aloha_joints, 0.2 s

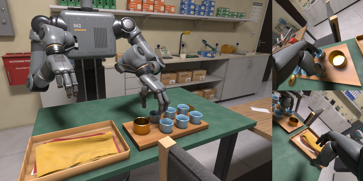R joints 2 16 -24 144 4 -103 22, 434 -151 179, 0 0 -100, 99 17 0, 61, tips 17 8 124, 27 85 125, 6 86 125, -13 40 67. L joints 27 33 -44 113 6 -99 79, 554 142 104, 0 0 -100, -88 -47 0, 61, tips 17 -8 124, 27 -86 125, 6 -85 125, -13 -40 66. Torso joints 669. Base. Camera 1052 -159 381, -86 39 -34, 42 91 1
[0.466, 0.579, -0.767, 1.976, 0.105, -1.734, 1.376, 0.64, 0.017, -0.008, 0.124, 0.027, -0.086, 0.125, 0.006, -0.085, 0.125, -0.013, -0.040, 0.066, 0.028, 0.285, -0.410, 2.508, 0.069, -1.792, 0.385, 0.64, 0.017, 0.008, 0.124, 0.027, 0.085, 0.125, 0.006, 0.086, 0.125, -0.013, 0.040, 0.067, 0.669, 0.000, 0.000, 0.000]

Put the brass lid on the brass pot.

[0.388, 0.648, -0.710, 2.045, 0.108, -1.722, 1.363, 0.43, 0.017, -0.019, 0.124, 0.026, -0.075, 0.125, 0.006, -0.074, 0.125, -0.013, -0.040, 0.066, 0.028, 0.285, -0.411, 2.508, 0.068, -1.792, 0.386, 0.64, 0.017, 0.008, 0.124, 0.027, 0.086, 0.125, 0.006, 0.086, 0.125, -0.013, 0.040, 0.067, 0.669, 0.000, 0.000, 0.000]
